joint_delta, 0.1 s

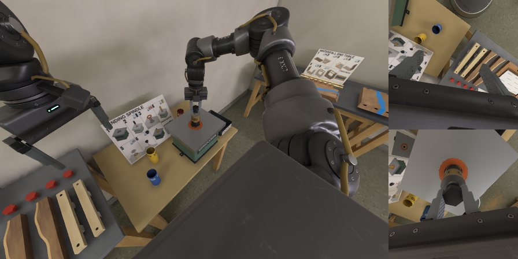R joints 116 46 -130 95 -68 16 -7, 535 -415 325, 0 0 -100, -61 -80 0, 31. L joints 151 2 -122 110 -40 48 -132, 404 29 543, 0 0 -100, -42 91 0, 110. Torso joints 811. Base. Camera 111 -51 784, 51 -42 -75, -64 -77 0

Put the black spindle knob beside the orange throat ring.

R503500501499497503224484 L501500500500500501500500 T499 B500500500
